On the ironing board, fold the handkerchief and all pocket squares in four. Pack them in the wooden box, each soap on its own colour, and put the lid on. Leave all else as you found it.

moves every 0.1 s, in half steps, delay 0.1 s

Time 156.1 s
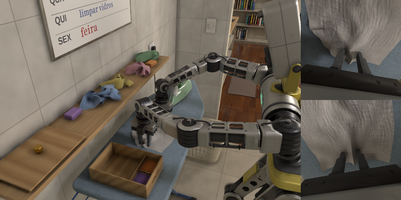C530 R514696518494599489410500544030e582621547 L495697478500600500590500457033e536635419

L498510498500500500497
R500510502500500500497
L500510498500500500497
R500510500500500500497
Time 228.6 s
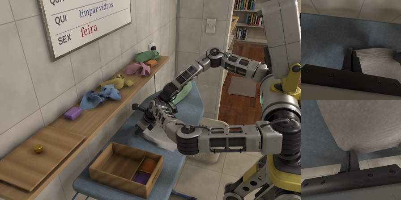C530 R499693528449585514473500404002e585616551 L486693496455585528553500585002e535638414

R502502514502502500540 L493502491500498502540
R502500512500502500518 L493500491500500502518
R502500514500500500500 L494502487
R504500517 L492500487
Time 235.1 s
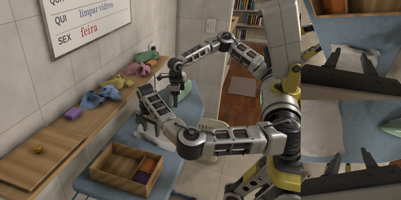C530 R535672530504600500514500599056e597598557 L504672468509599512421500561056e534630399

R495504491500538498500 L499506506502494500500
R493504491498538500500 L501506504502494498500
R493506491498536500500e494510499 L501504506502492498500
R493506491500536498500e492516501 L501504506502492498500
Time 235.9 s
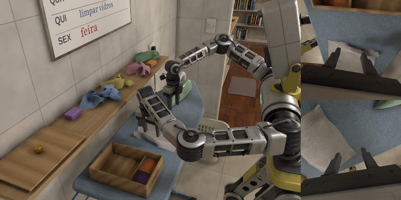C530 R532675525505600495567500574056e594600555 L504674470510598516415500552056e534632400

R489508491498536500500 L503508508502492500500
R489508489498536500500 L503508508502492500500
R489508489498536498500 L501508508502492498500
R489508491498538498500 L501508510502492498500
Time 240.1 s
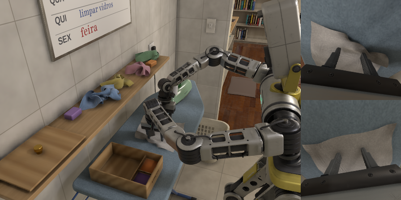C530 R518695514495599487595501468056e583613546 L508694485508597523405500532055e535642407

R498504500
R498506498
hold
R498504500
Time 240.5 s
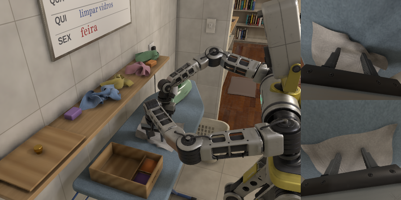C530 R518696514495599487595501468056e582613546 L508695485508597523405500532056e536642407

R500502498 L500500500
hold
R500502500
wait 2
R500502500500500500497 L500500500500500500497
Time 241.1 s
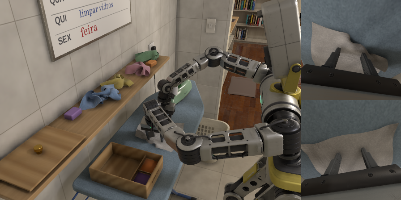C530 R518696514495599487595501468056e582613546 L508695485508597523405500532056e536642407

R500504498
R498506498500500500497 L500502500500500500497
hold
R498508498500500500497 L500502500500500500497
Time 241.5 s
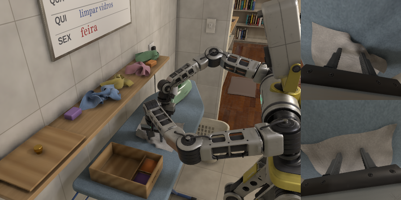C530 R518696514496599487595500468050e582614545 L508695485508597523405500532050e536642407

hold
R500508500500500500497 L498500500500500500497
hold
R498508500498500502497 L500500500500500500497
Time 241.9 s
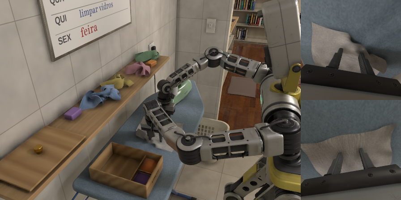C530 R518696514496599488595500468045e582614545 L508695485508597523405500532044e536643407

hold
R500508500500500500497 L498500500500500500497
L498502500
R500508500500500500497 L498502500500500500497
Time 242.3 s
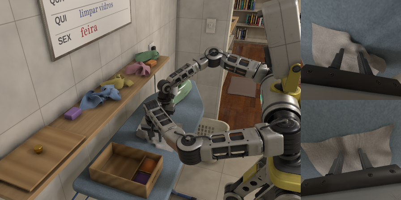C530 R518696514496599487595500468041e582614545 L508695485508597523405500532038e536643407

hold
R500510500500500500497 L500500502500500500497
hold
R500510500500500500497 L500500500500500498497
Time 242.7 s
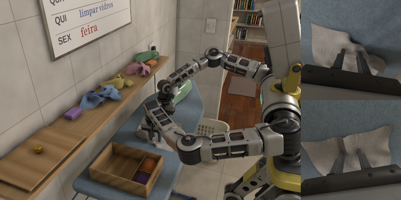C530 R518696514495599487595500468036e582614545 L508695485508597523405500532032e536643407

hold
R500508500500500500497 L498502500500500500497
hold
R500510500500500500497 L500500500500500500497
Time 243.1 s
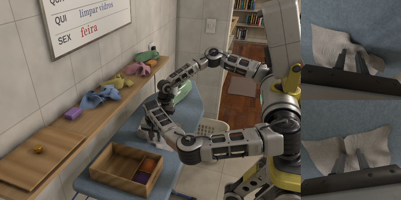C530 R518696514496599487595500468032e582614545 L508695485508597523405500532026e536643407

L500500500
R500508500500500500497 L500500502500500500497
hold
R500510500500500500497 L498502500500500500497
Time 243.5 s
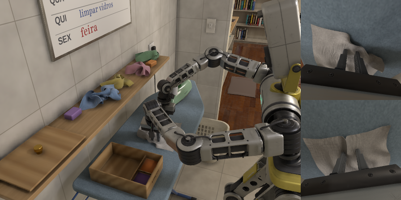C530 R518696514496599487595500468027e582614545 L508695485508597523405500532020e536643407

L498502500
R500508500500500500497 L498502500500500500497
hold
R498510502500500500497 L500504500498500500497
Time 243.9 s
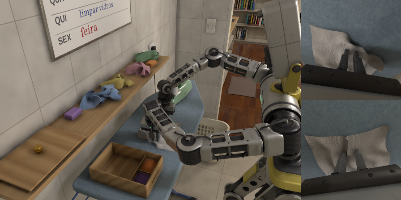C530 R518696514496599487595500468023e582614545 L508695485508597523405500532014e536643407

L500508500
R500508502500500502497 L500508502500500500497
L500508500
R500510500500500500497 L500508500500500500497
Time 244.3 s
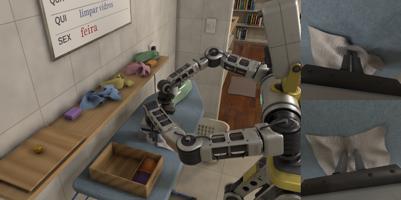C530 R518696514495599487595501468018e582614545 L508696485508597523405500532006e536643407

hold
R498508502500500500497
L500510500
R498510502500500500497
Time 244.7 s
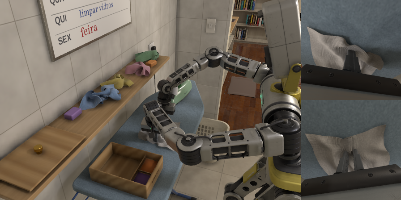C530 R518696514495599487595500468014e582614545 L508696485507597523405500532000e536643407

hold
R500508500500500500497
hold
R500510500500500500497
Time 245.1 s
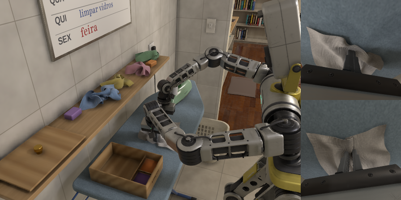C530 R518696514495599487595501468010e582614545 L508696485507597523405500532000e536643407

hold
hold
R502508500
hold
R502510500
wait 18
L500512500
hold
L500510500
hold
hold
hold
hold
hold
hold
hold
hold
hold
hold
hold
hold
hold
hold
hold
L498496500
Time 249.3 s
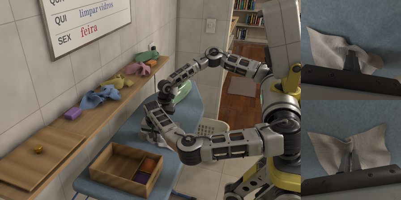C530 R518696514494599487595501468007e582614545 L508696485507597523405500532000e536643407

L498488500
L500480502
L500478502
L498486500
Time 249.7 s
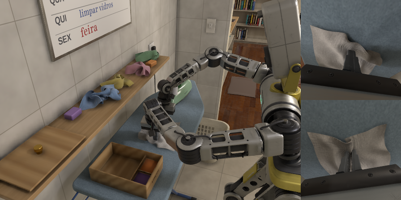C530 R518696514494599487595501468007e582614545 L508693485508597523405500532000e535642407

hold
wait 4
L498502502
hold
hold
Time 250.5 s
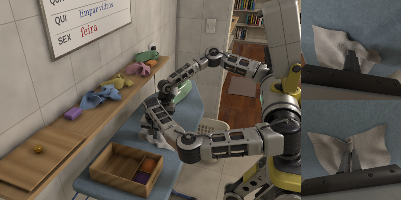C530 R518696514494599487595501468007e582614545 L508692485508597523405500532000e535641407

hold
L504496499500500500540
L508492497500500500540
L510492497500500498540
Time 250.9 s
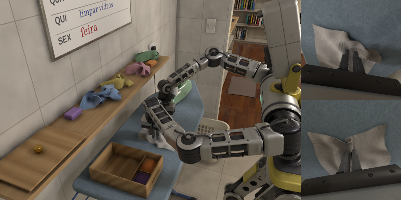C530 R518696514494599487595501468007e582614545 L509692484508597523405500532027e535641407

L510496499500500498518
L506506499
L502514500
L500520500
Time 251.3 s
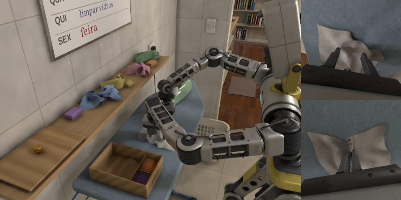C530 R518696514494599487595501468007e582614545 L510691484508597523405500532058e535641406

L500520500
L500516500
L498510500
hold
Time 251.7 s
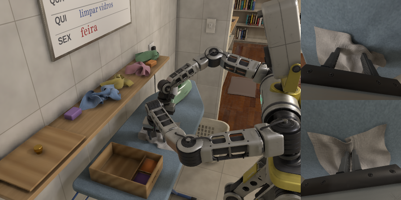C530 R518696514494599487595501468007e582614545 L511695484508597523405501532058e536643406

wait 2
L500502502
L500506502
L500508500
L500506500
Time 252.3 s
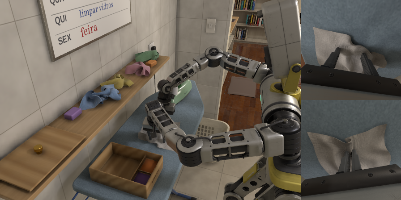C530 R518696514494599487595501468007e582614545 L511695484508597523405501532058e536643406

L500506500
L500508500
hold
hold
L500510500
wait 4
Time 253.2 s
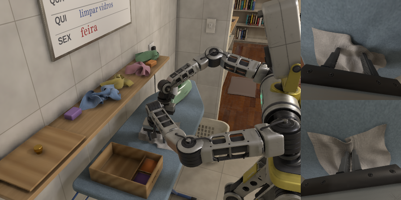C530 R518696514494599487595501468007e582614545 L511696484507597523405500532057e536643406

hold
L500510500500500498497
hold
L500508498498500498497
hold
L502510498498500498497
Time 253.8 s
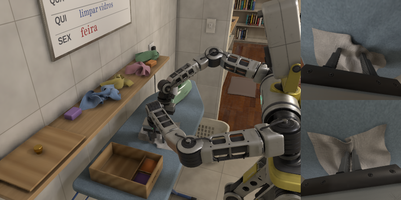C530 R518696514494599487595501468007e582614545 L510696484507597524405499532052e536643405

hold
L502510498498500498497
hold
L502512498498500498497
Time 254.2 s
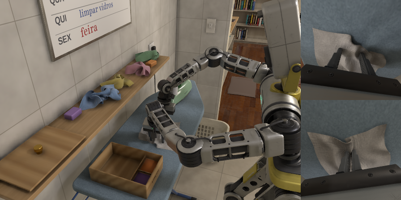C530 R518696514494599487595501468007e582614545 L510696484507597523405499532048e536643406

hold
L502512498498500498497
hold
L502510498498500498497
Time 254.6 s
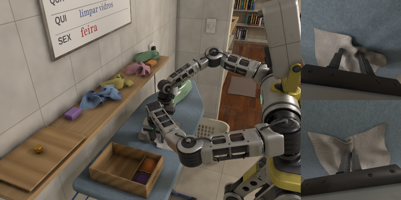C530 R518696514494599487595501468007e582614545 L510696484507597523405499532043e536643406

hold
L502512498498500498497
hold
L502512498500500498497
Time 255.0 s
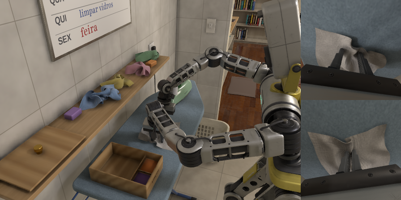C530 R518696514494599487595501468007e582614545 L510696484507597523405499532039e536643406

hold
L502510498499500496497
hold
L502512500498500498497
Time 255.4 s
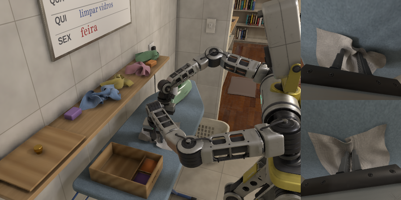C530 R518696514494599487595501468007e582614545 L510696484507597524405499532034e536643405

hold
L502512498498500498497
hold
L502512498498500498497
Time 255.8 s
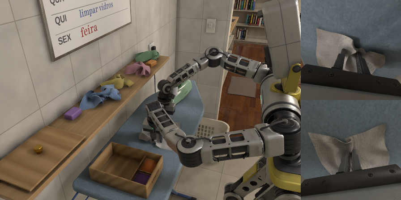C530 R518696514494599487595501468007e582614545 L510696484507597524405499532029e536643405

hold
L504512499498500498497
hold
L502512498499502496497
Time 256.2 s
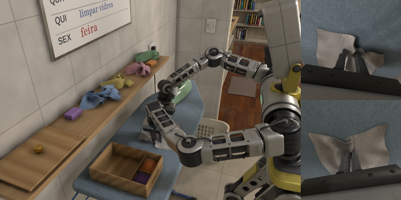C530 R518696514494599487595501468007e582614545 L510696484507597524405499532024e536643405

hold
L502512498498500498497
hold
L504512499498500498497
